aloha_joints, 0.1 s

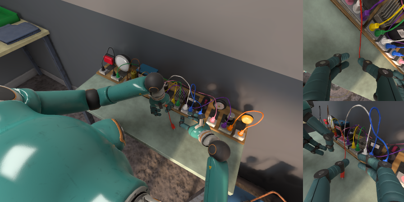R joints 11 32 0 118 -114 56 -121, 475 -179 106, 62 67 -42, 74 -67 2, 20, tips 0 -19 145, 12 18 147, -12 18 147. L joints 60 7 -39 96 -147 110 12, 451 -64 98, 25 -13 -96, 58 -78 25, 20, tips 0 19 146, 12 -18 147, -12 -18 147. Torso joints 478. Base. Camera 12 -221 729, 57 29 -77, 50 -86 5
[1.050, 0.115, -0.673, 1.676, -2.565, 1.915, 0.217, 0.16, 0.000, 0.019, 0.146, 0.012, -0.018, 0.147, -0.012, -0.018, 0.147, 0.200, 0.567, -0.003, 2.062, -1.984, 0.982, -2.119, 0.16, 0.000, -0.019, 0.145, 0.012, 0.018, 0.147, -0.012, 0.018, 0.147, 0.478, 0.000, 0.000, 0.000]

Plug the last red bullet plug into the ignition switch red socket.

[1.170, 0.054, -0.732, 1.433, -2.420, 1.837, 0.360, 0.16, 0.000, 0.019, 0.146, 0.012, -0.018, 0.147, -0.012, -0.018, 0.147, 0.202, 0.621, 0.041, 2.026, -1.909, 1.017, -2.142, 0.16, 0.000, -0.019, 0.146, 0.012, 0.018, 0.147, -0.012, 0.018, 0.146, 0.478, 0.000, 0.000, 0.000]
